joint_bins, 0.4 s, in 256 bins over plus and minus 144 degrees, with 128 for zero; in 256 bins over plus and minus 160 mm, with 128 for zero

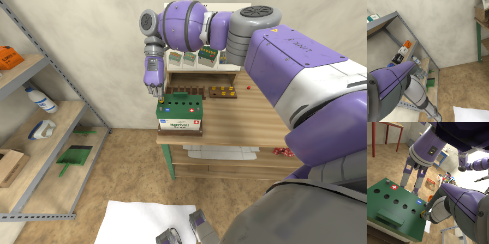R joints 109 27 -98 61 128 -99 -113, 492 -130 1036, 0 0 -100, -84 54 0, 0, tips 15 39 124, 16 55 125, 6 45 64, -10 42 56. L joints 3 54 49 134 69 -98 14, 331 398 1095, 0 0 -100, -100 0 0, 96, tips 15 12 123, 21 -106 124, 4 -106 125, -13 -107 122. Torso joints 488. Base. Head -27 53. Camera 121 -34 1371, 53 -28 -80, -46 -89 0

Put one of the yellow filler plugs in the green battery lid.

127 128 128 128 127 129 128 0 128 128 128 128 128 128 128 128 128 128 128 128 128 128 128 128 128 128 128 255 128 128 128 128 128 128 128 128 128 128 128 128 128 128 128 128 128 128
